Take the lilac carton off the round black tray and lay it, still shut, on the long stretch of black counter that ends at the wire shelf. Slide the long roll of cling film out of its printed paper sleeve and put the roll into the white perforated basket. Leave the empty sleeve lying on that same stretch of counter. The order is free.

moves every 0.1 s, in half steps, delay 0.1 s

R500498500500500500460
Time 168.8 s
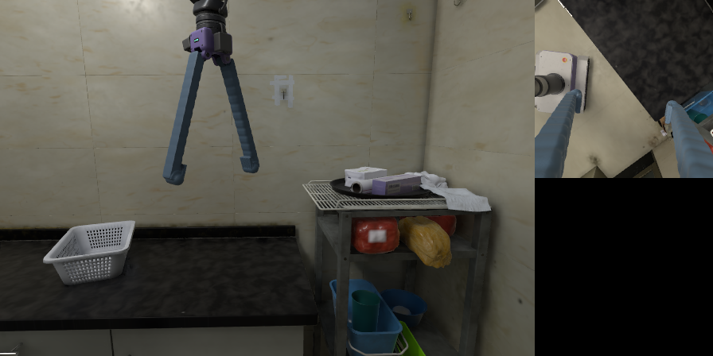C510 R470529424500600500570500571190e410371350

R508498506504506499460
R523498517509518498460
R542500530514526498485
R558502542516530497500
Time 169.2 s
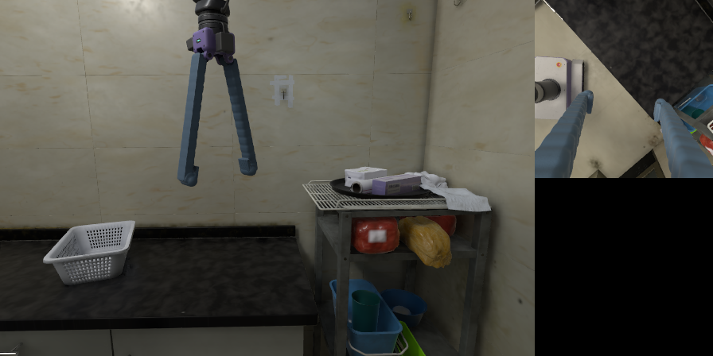C510 R473529426501600504576496564141e410371349

R570502550520536496500
R575500556522540494500
R580500558523542493500
R581502560523544493500
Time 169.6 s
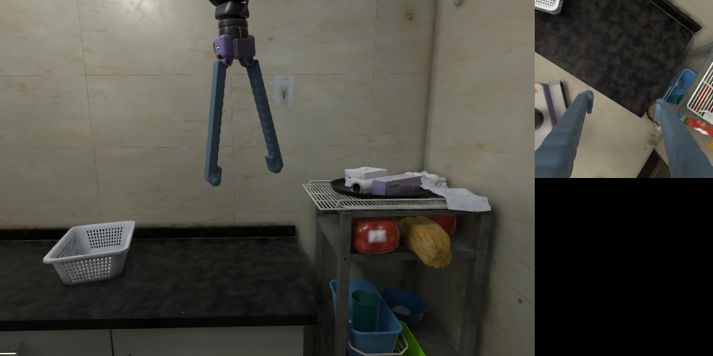C510 R489529437506598517591487540141e416374350

R578500559523546490500
R580500558525548489500
R579500561525548489500
R580500558525546489500
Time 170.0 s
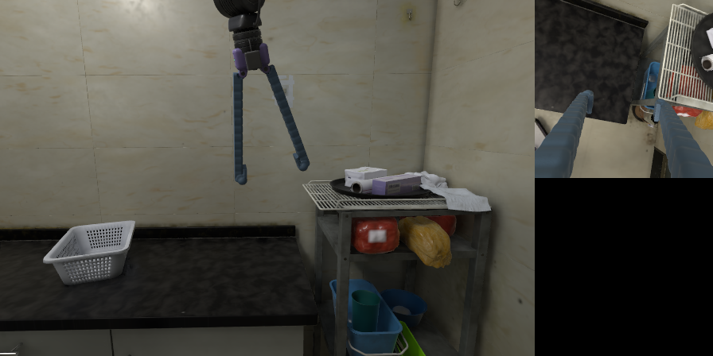C510 R508530452521593529598478499141e421377354

R578500556525544489500
R574500555525540489500
R570498553525536492500
R566500551525532492500
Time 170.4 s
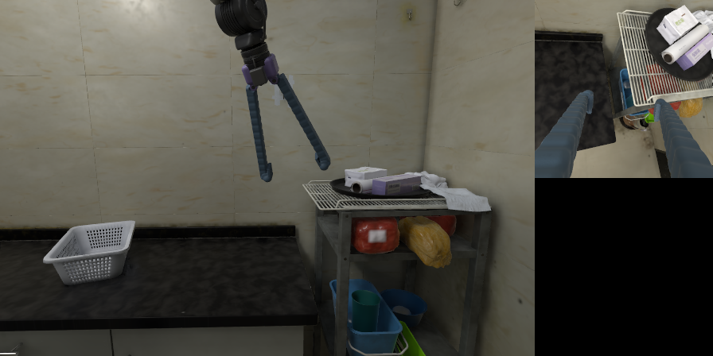C510 R524531464536586536591477466141e425381359

R565500547523530493500
R562500547522526494500
R565498547523524496500
R565498547523524496500
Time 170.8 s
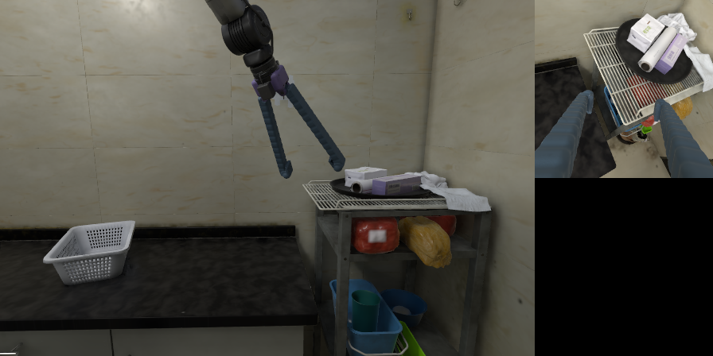C510 R538531474546579541581482444141e429387366

R566498546521522497500
R566498549520522499500
R566500543518522500500
R562496541517522498500
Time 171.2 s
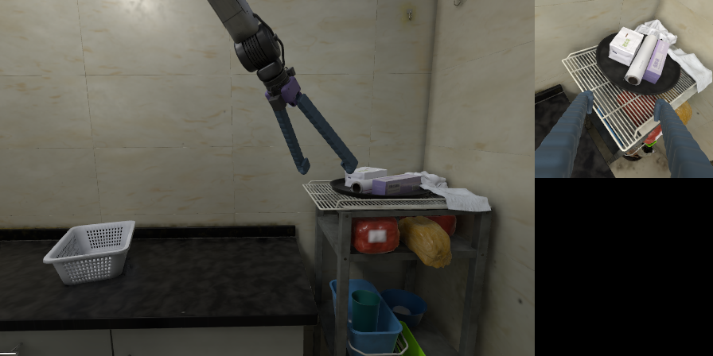C510 R550532483552574543572490431141e434392371

R556494536516520497500
R548494530513518497500
R541494526512518495500
R530494519510516494500
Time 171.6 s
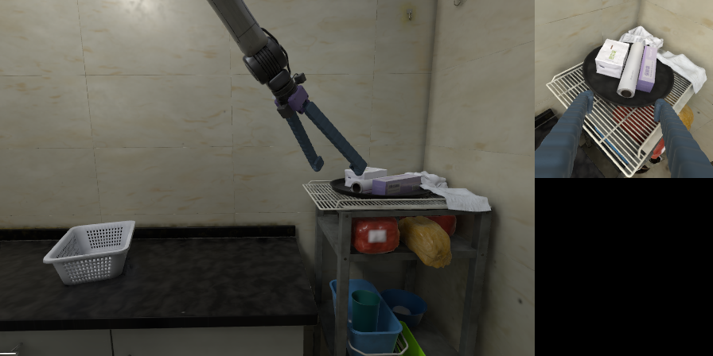C510 R560533490558570542561497421141e438400378

R522492516509516492500
R515492508508514493500
R510494505
R504496502503502497500
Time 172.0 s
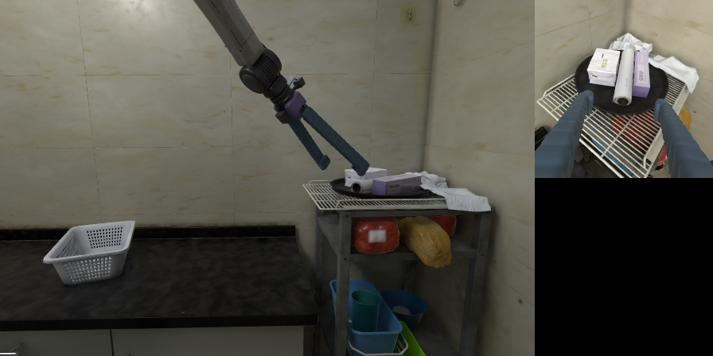C510 R564532493565565540552500415141e438403382

hold
hold
hold
hold
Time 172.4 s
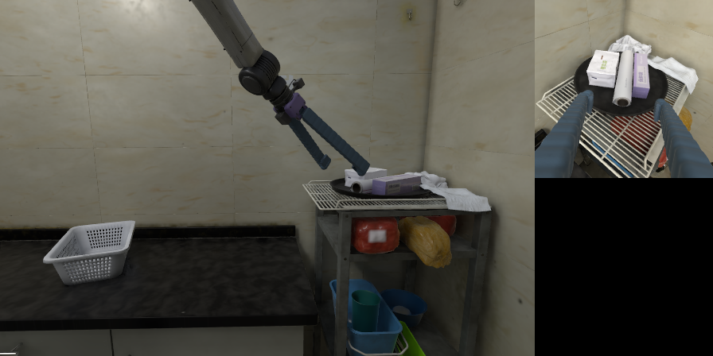C510 R565532493566564540552500415141e438403383

hold
R500496500
R500494500
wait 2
R515514508500500500460
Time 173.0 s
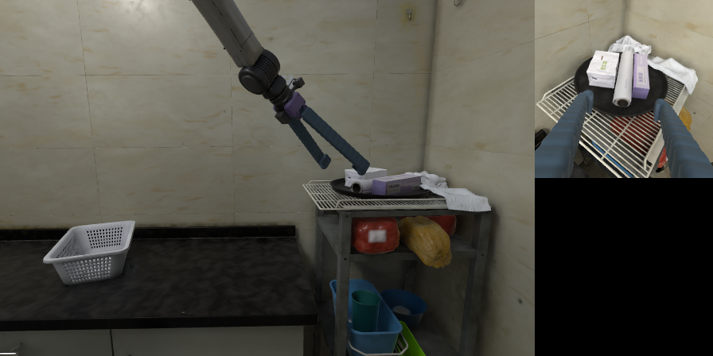C510 R565532493566564540552500415141e438403382

R529530518500500500460
R545548527500502500460
R550550530500502500460
R548544530500500500479
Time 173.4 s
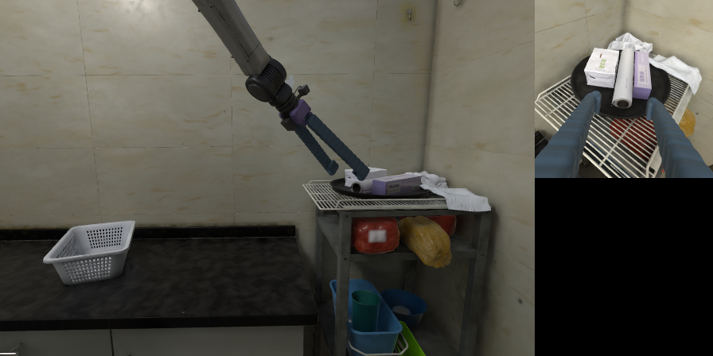C510 R570538497566564539552500414099e442410386

R544538526
R537526521
R534522521
R529520518
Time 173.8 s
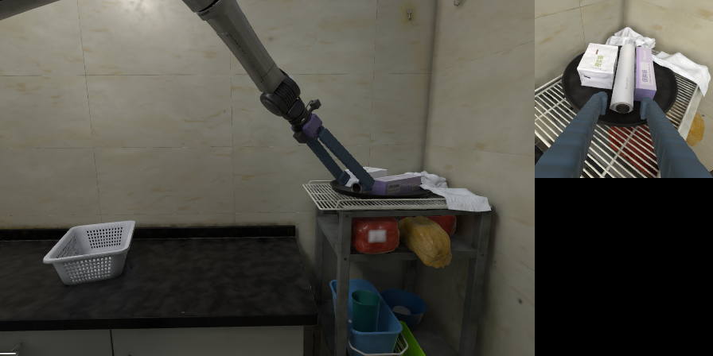C510 R579547502565565539551500414078e449422392

R522514513
R514504509
R504498505502500499500
R501496502
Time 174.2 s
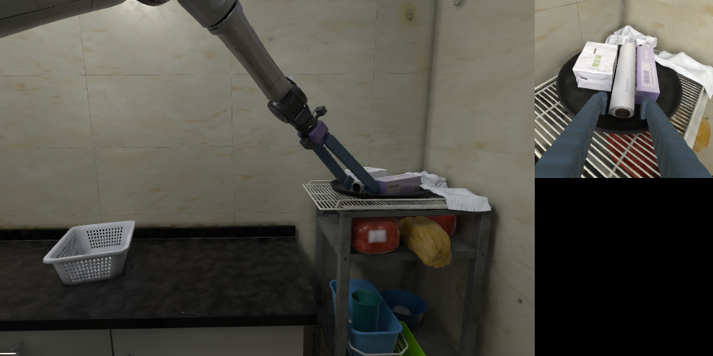C510 R584551505565565539552500414078e452428394

hold
R500498500500500500463
hold
hold
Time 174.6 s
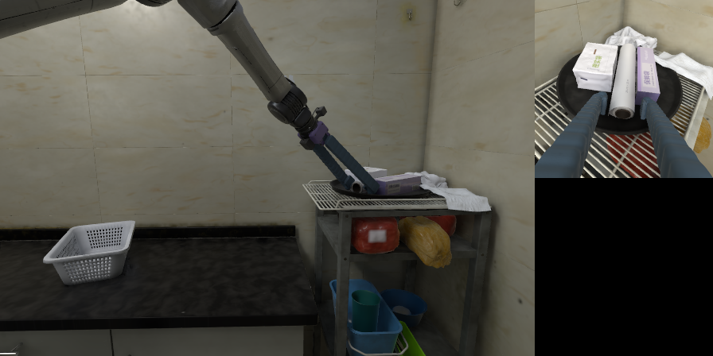C510 R584551505566564539552500414076e452428394

hold
hold
hold
R499472498
R495446497500500500490
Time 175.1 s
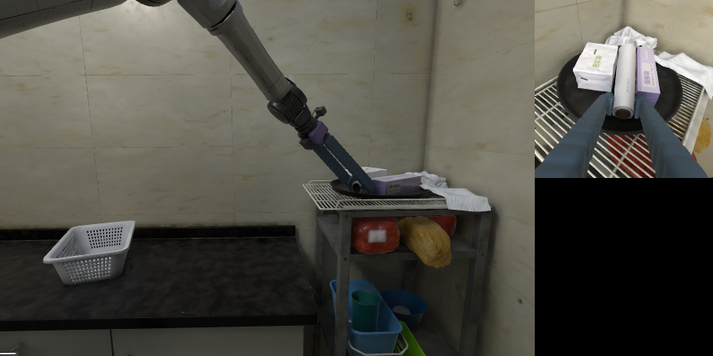C510 R584551505566564539551500414048e452427394

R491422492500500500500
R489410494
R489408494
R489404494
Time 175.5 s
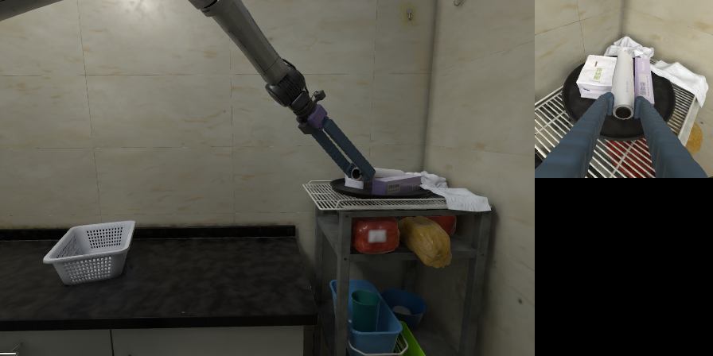C510 R582537504566564539551500414047e449420390

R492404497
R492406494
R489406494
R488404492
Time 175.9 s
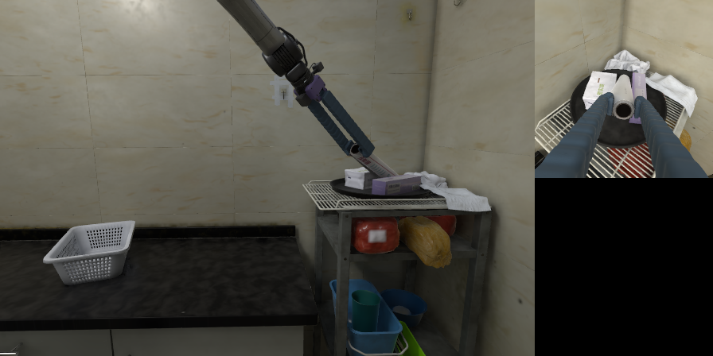C510 R580517503566565539551500414047e444410386

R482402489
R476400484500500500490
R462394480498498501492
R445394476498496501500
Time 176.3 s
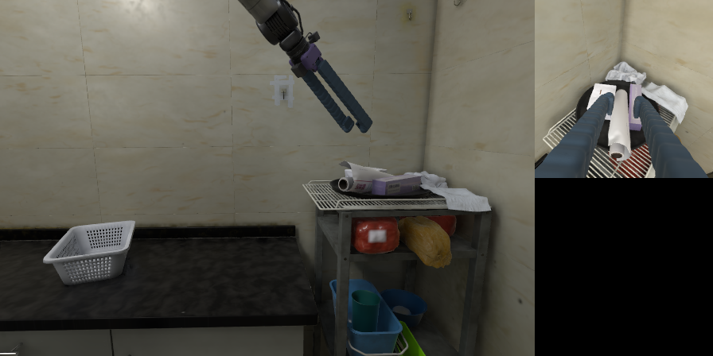C510 R576496501566564540552500414039e438401380

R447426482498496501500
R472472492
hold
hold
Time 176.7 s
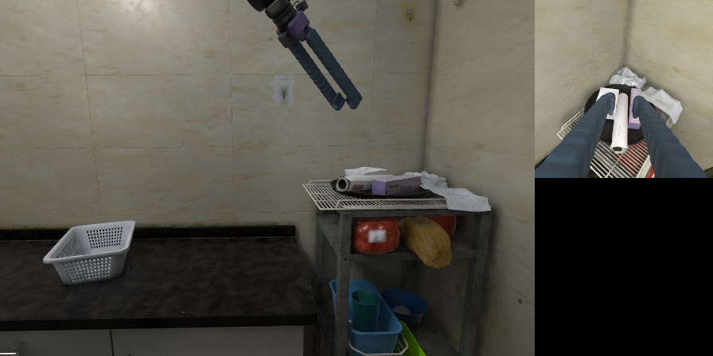C510 R566481497565565541554500416041e430392373

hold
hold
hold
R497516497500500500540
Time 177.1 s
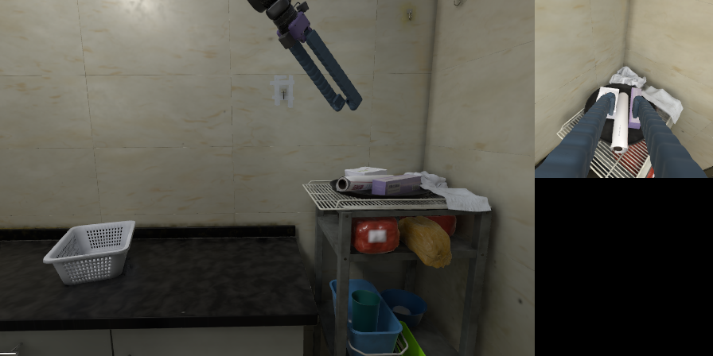C510 R567481497564565540554500416041e431392373

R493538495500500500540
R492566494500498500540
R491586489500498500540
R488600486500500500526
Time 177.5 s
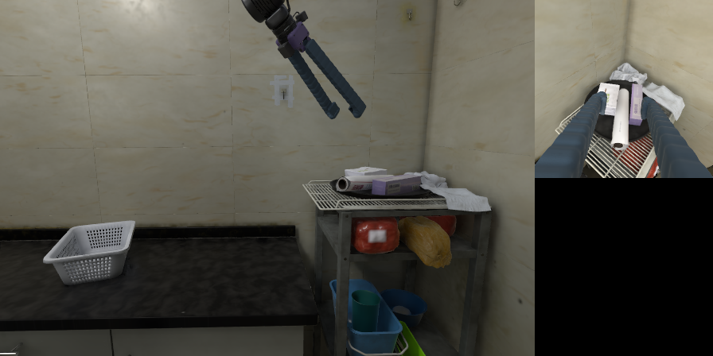C510 R565492496564565541554499416089e431393374

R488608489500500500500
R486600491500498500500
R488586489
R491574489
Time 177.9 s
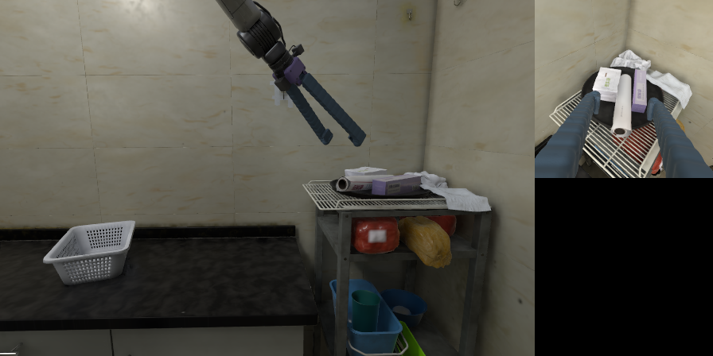C510 R563512494564564542555499416110e433395376

R491564492
R495548494
R496530495
R496518495
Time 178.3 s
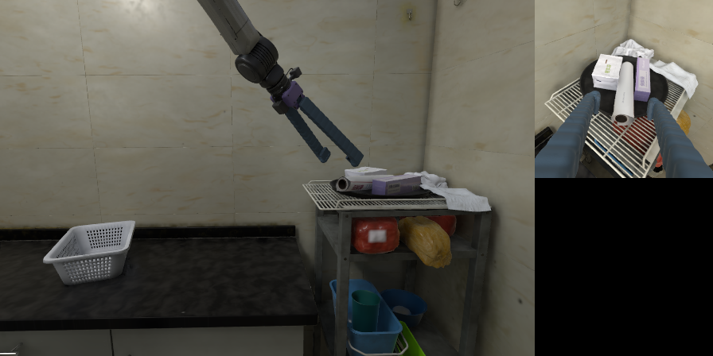C510 R561526493564564542555499417110e435399379

hold
hold
hold
R511512506500498500482
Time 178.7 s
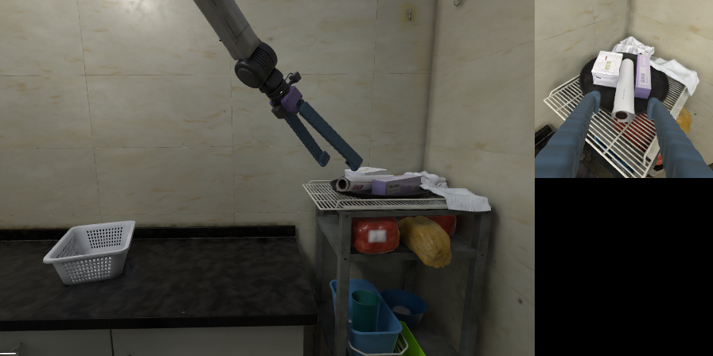C510 R561528492564565542555500416110e436400380

R522528513
R533544519
R535546522
R533540519502502499500
